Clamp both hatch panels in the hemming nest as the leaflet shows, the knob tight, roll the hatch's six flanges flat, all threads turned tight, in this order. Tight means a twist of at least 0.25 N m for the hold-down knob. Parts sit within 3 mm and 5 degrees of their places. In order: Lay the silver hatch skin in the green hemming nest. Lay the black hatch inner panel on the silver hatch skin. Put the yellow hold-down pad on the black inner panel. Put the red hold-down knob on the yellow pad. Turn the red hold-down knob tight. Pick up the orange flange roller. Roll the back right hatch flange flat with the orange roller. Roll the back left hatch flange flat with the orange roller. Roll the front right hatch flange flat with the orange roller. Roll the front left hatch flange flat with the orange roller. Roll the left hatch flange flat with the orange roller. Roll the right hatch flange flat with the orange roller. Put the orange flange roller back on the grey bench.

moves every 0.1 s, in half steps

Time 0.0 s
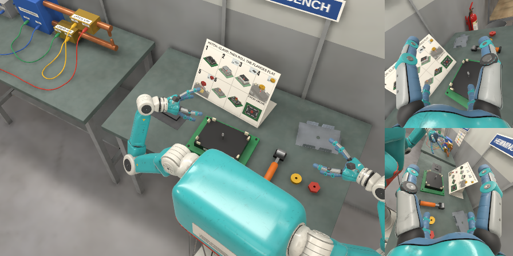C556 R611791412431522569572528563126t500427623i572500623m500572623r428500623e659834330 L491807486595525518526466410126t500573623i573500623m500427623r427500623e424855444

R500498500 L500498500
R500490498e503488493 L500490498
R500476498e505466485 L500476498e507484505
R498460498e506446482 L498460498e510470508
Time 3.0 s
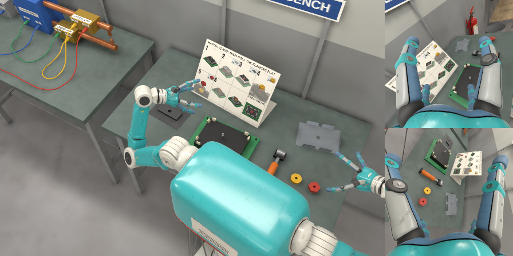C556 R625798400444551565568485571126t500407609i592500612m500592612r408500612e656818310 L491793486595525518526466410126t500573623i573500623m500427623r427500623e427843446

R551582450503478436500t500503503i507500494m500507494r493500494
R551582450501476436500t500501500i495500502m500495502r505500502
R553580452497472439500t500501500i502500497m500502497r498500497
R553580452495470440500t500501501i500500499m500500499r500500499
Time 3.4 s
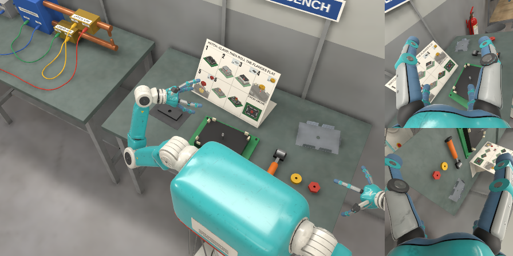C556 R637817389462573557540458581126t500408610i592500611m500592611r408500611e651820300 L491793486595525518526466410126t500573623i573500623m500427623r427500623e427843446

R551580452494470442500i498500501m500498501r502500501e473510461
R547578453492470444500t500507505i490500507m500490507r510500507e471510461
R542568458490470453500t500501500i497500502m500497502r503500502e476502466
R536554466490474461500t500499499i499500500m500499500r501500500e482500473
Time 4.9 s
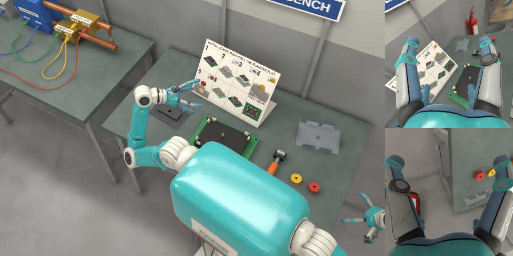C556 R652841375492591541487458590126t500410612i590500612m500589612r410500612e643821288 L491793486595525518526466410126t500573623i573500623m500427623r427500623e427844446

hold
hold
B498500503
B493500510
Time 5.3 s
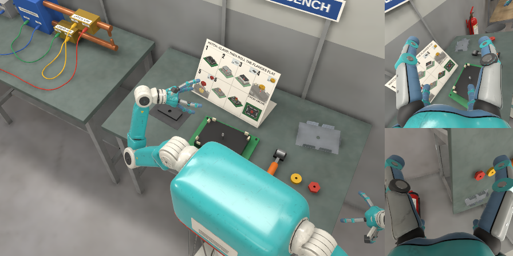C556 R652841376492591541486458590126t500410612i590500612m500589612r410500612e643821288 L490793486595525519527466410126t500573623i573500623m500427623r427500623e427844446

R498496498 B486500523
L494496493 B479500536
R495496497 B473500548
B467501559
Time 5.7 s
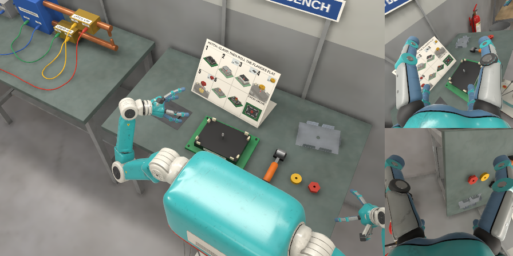C556 R645841379488591540478458588126t500410612i590500612m500589612r410500612e645821290 L474793473593525528535466413126t500573623i573500623m500427623r427500623e417844430

L498498500 B461500570
R500496498500498500500 B457500580
R500496498 B454501587
B452501595
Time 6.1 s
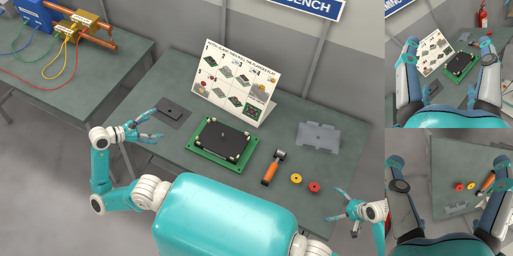C556 R633841382481591537462458583126t500410612i590500612m500589612r410500612e648821295 L447793445587525543550466420126t500573623i573500623m500427623r427500623e399844395

R498498502 L498498500 B452500604
B453500605
B455501600
B458501596
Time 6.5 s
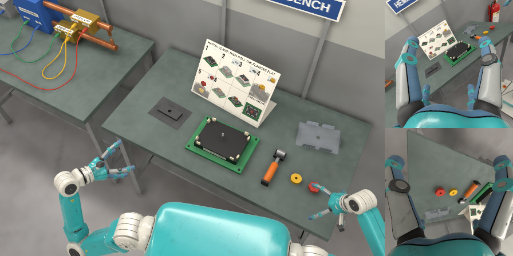C556 R616841388473591532445458572126t500410612i590500612m500589612r410500612e650821307 L421793409575525561566466433126t500573623i573500623m500427623r427500623e386844349

B462500589
B467501580
B473501570
R500498502 L499498506 B480501557
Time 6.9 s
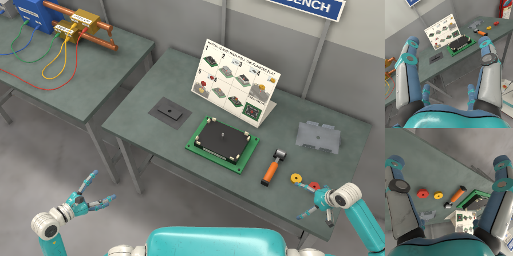C556 R603841392468591527434458562126t500410612i590500612m500589612r410500612e650821317 L408793380564525573576466445126t500573623i573500623m500427623r427500623e382844313

B487501542
hold
R502498502 L501498504
R502498502500502500500 L501498506
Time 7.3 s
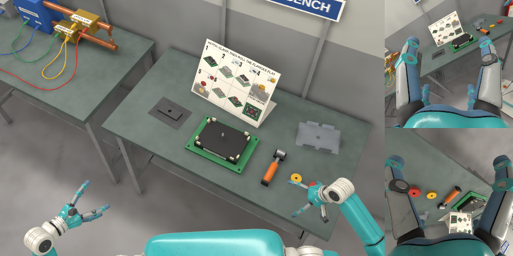C556 R599841395467591525431458559126t500410612i590500612m500589612r410500612e649821323 L404793373560525576579466449126t500573623i573500623m500427623r427500623e382844301

hold
hold
hold
hold
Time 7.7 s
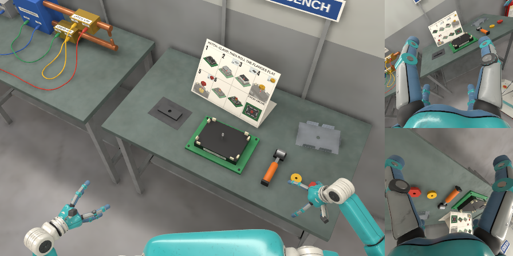C556 R599841394467591526431458559126t500410612i590500612m500589612r410500612e649821323 L404793373560525576579466449126t500573623i573500623m500427623r427500623e382843301

L500498502
R500496498
hold
R500498500
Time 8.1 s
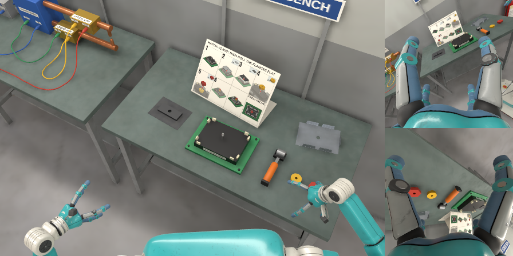C556 R599841394467591526431458559126t500410612i590500612m500589612r410500612e649821323 L404793373560525576579466449126t500573623i573500623m500427623r427500623e382844301

L500498500 B503500507
B510500518
B516500530
B522500538
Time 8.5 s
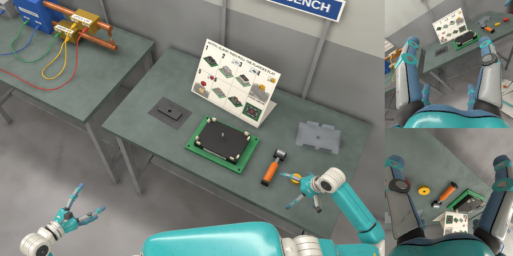C556 R593841403465591524428458555126t500410612i590500612m500589612r410500612e648821335 L400793370555525580582466454126t500573623i573500623m500427623r427500623e382844297

R498498502 L500498500 B527500549
B532501558
L496498501 B535502564
B536501570
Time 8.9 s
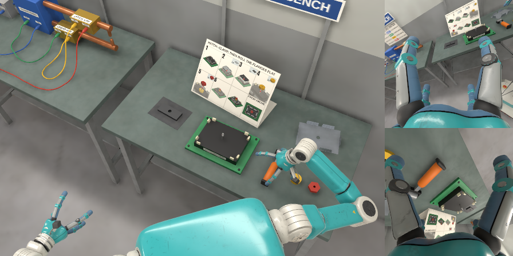C556 R569841435461591516418458539126t500410612i590500612m500589612r410500612e639821373 L387793362538525589590466472126t500573623i573500623m500427623r427500623e385844289

B537502571
B536505566
B534505561
B530505552
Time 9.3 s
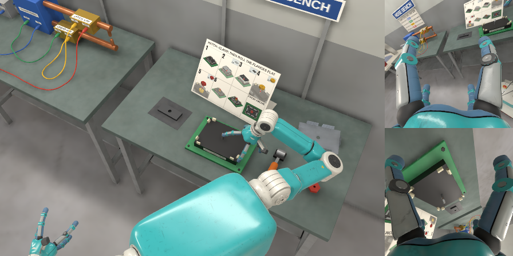C556 R537841462459591507411458519126t500410612i590500612m500589612r410500612e619821419 L377793349516525596594466494126t500573623i573500623m500427623r427500623e392844277

B526507536
B521508522
R500496498 L498498500 B515509511
L502498502 B508510499
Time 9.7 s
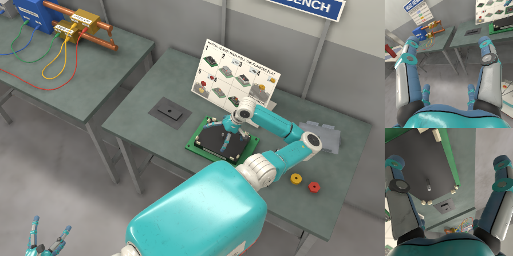C556 R521841473458591502410458510126t500410612i590500612m500589612r410500612e604821442 L373793345506525597594466503126t500573623i573500623m500427623r427500623e396844273

R505496497
hold
hold
hold
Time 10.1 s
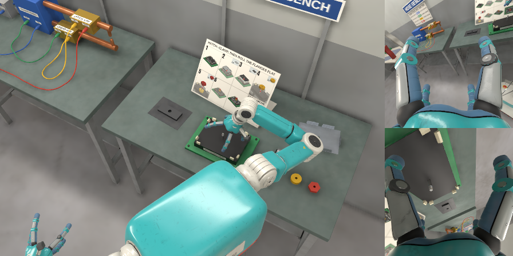C556 R522841473458591503410458511126t500410612i590500612m500589612r410500612e604821441 L373793347507525597594466502126t500573623i573500623m500427623r427500623e395844275

hold
hold
hold
hold
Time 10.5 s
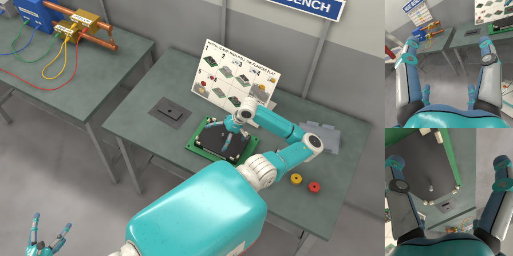C556 R523841473458591503410458511126t500410612i590500612m500589612r410500612e604821441 L373793347508525597594466501126t500573623i573500623m500427623r427500623e395844275

L500496500
hold
L500498500 B502500497
B508500487
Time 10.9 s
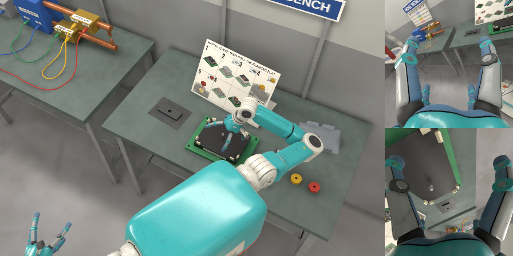C556 R523841473458591504410458511126t500410612i590500612m500589612r410500612e604821442 L372793348508525597594466501126t500573623i573500623m500427623r427500623e394844276

B514500472
R499500504 B523499452
B531498433
R502500502 L499498506 B536497420
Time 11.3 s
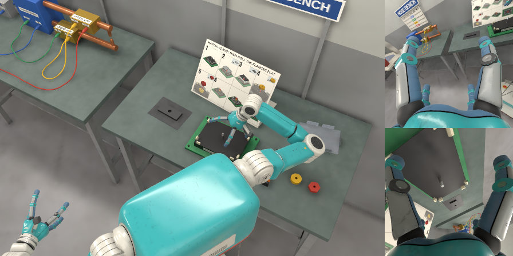C556 R529841480459591508412458521126t500410612i590500612m500589612r410500612e606821440 L366793371518525595594466491126t500573623i573500623m500427623r427500623e382844293

R502498500 B540496414
B542494414
B541493420
B536493432
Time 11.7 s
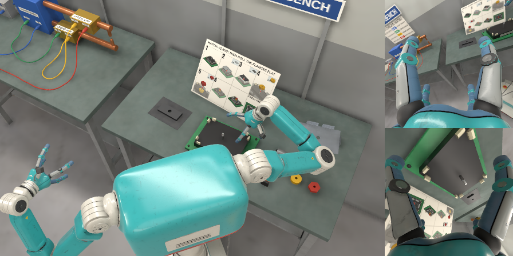C556 R548842482462591517419458541126t500410612i590500612m500589612r410500612e613821426 L364793416540525588589466469126t500573623i573500623m500427623r427500623e361844335

B529492453
L501496494 B522490477
R500496500 L501496496 B512489500
R498496500 L501496494
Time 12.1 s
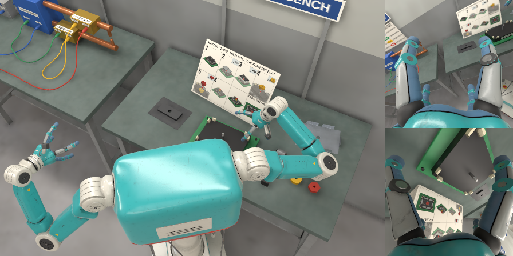C556 R553842484463591520423458548126t500410612i590500612m500589612r410500612e614821418 L364794433548525584586466462126t500573623i573500623m500427623r427500623e354844359

R499494494
hold
hold
hold
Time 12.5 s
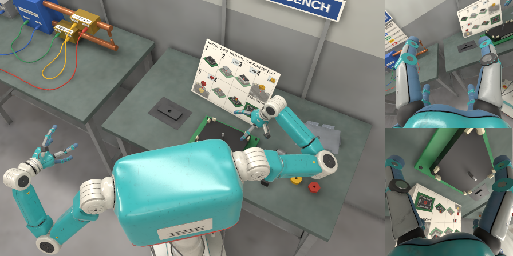C556 R553841484463591520423458547126t500410612i590500612m500589612r410500612e614821421 L364793431547525585586466462126t500573623i573500623m500427623r427500623e354844357

hold
hold
hold
hold
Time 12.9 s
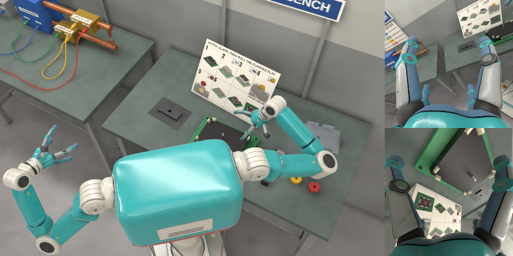C556 R552841484463591520423458547126t500410612i590500612m500589612r410500612e614821421 L364793431547525585586466462126t500573623i573500623m500427623r427500623e354844357

R511500502500500498500 L500498500 B500500500
R525504501501500496500
R544508503503502493500
R560512505504502491500
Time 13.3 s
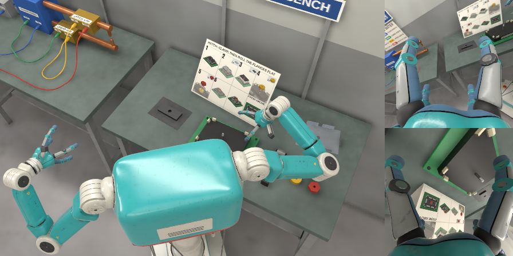C556 R559843485467592522421460547126t500410612i590500612m500589612r410500612e615821418 L364794431547525585586466462126t500573623i573500623m500427623r427500623e354844357

R579514508506502489500
R594518508507504486500
R602522509507504484500
R604522510504504483500e503498465
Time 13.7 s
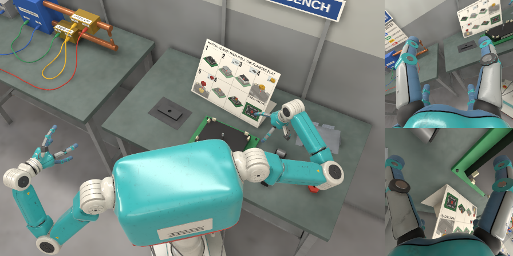C556 R580848487477594527419466547126t500410612i590500612m500589612r410500612e617819408 L364793431547525585586466462126t500573623i573500623m500427623r427500623e354844357

R604522510503502483500
R604524510499502484500
R605522512493502487500
R605522512487502488500
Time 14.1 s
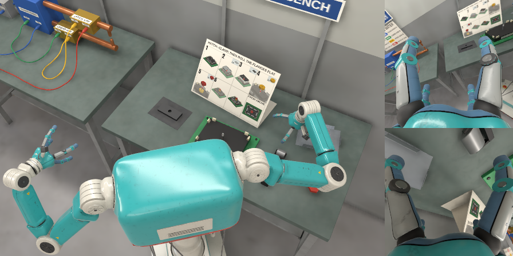C556 R603853490487596524416476549126t500410612i590500612m500589612r410500612e618817405 L364793431547525585586466462126t500573623i573500623m500427623r427500623e355844356

R603522513483500487500
R603522513481500488500
R601522513479500488500
R596522510479500490500
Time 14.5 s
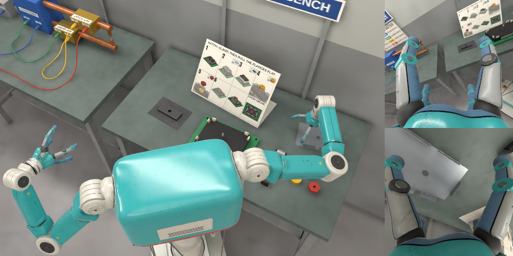C556 R626859492495599510415490551126t500410612i590500612m500590612r410500612e619811413 L364793431547525585586466462126t500573623i573500623m500427623r427500623e355844356

R582518509482500492500
R565516508486500493500
R546510506490500494500
R529508504493500495500
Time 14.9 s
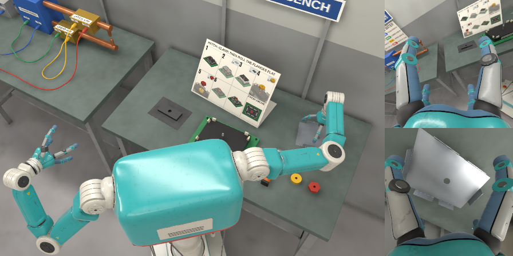C556 R638862493499600501415498552126t500410612i590500612m500590612r410500612e618809423 L364794431547525585586466462126t500573623i573500623m500427623r427500623e355844356

R515504503497500497500
R504500501
hold
hold
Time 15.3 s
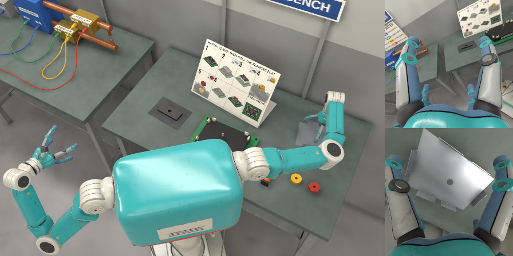C556 R640863494500600500414500552126t500410612i590500612m500590612r410500612e618809425 L364793431547525585586466462126t500573623i573500623m500427623r427500623e355844356

hold
R500504498
R499510496
R497518497500502500500
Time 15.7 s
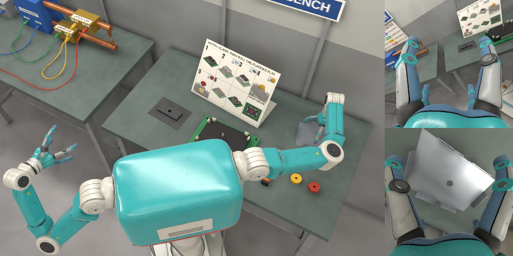C556 R640865493500600500415500552126t500410612i590500612m500590612r410500612e618809425 L364793431547525585586466462126t500573623i573500623m500427623r427500623e355844356

R498526498
R498534498
R500538498
R500536498
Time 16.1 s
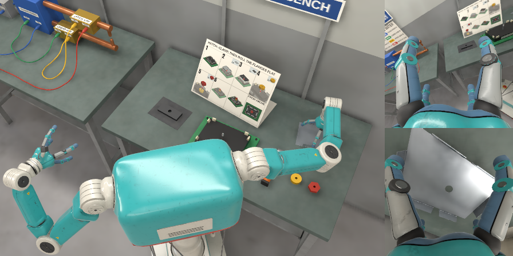C556 R640873493500600500415500553126t500410612i590500612m500590612r410500612e616813425 L364793431547525585586466462126t500573623i573500623m500427623r427500623e355844356

R500528500
R498518500
R500510500
hold
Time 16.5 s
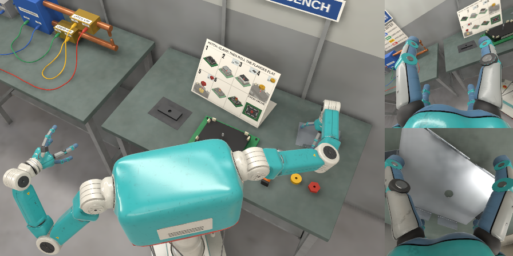C556 R640877493500600500415500553126t500410612i590500612m500590612r410500612e615816425 L364793431547525585586466462126t500573623i573500623m500427623r427500623e355844356

R500498500
hold
hold
Rt500505503i496500503m500496503r504500503
Rt500512508i488500508m500488508r512500508
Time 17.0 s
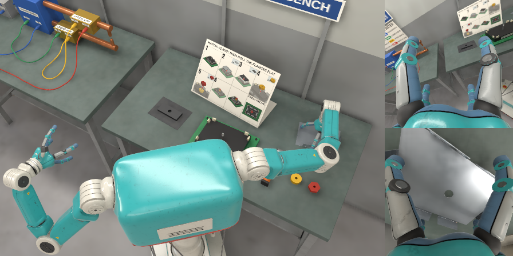C556 R640877493500600500415500553126t500411613i589500612m500589612r411500612e615816425 L364793431547525585586466462126t500573623i573500623m500427623r427500623e355844356

Rt500512508i488500508m500488508r512500508
Rt500510507i489500507m500489507r511500507
Rt500509505i502500499m500489506
Rt500508503m500490504r498500499
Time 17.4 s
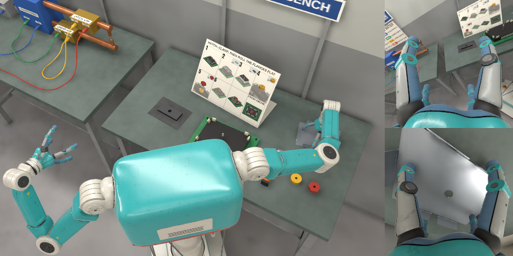C556 R640877493500600500415500553126t500425622i582500618m500576621r419500619e615816425 L364793431547525585586466462126t500573623i573500623m500427623r427500623e355844356

Rt500504501i497500502m500501500r502500501
Ri486500507m500494502r512500505
Rt500509503i472500510m500479505r527500509
Rt500521504i457500510m500461505r542500509
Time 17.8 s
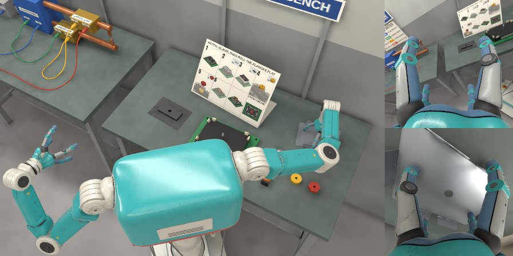C556 R640877493500600500415500553123t500430623i581500618m500567624r421500619e615816425 L364794431547525585586466462126t500573623i573500623m500427623r427500623e355844356

Rt500521504i455500509m500463503r544500508
Rt500515501i456500508m500474499
Rt500507500m500484499r543500507
Rt500476495i487500505m500532495r510500504
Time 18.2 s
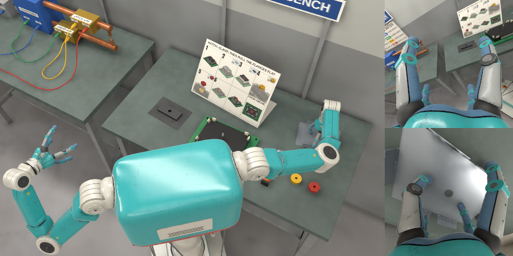C556 R640877493500600500415500552070t500451627i580500619m500535627r423500620e615816425 L364794431547525585586466462126t500573623i573500623m500427623r427500623e355844356

Rt500480496i485500505m500540494r512500504
Ri482500506m500542492r514500504
Ri479500506m500520494r517500505
Ri476500507m500503499r519500506
